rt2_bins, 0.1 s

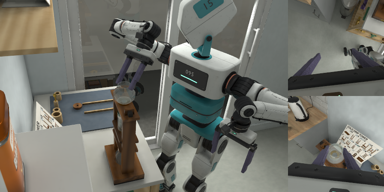R 500 -76 476, 66 11 -74, 16 -99 0, 57. L 329 369 267, 0 0 -100, 0 -100 0, 128. Base. Camera 1129 647 1042, -60 -58 -54, -72 69 5

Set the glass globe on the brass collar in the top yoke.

0 128 128 128 128 128 128 111 128 128 128 128 128 128 0 128 128 128
